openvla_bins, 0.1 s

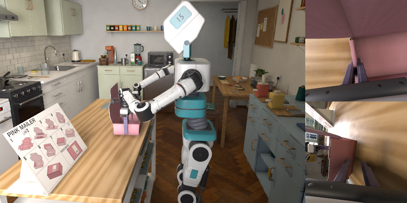R -144 85 1857, -7 78 -62, 4 63 78, 40. L -167 191 1558, 0 96 27, 7 -27 96, 9. Base. Camera 640, 0 -96 -28

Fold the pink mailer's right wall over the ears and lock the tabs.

128 128 128 127 129 127 80 128 128 128 128 128 128 8 128 128 128
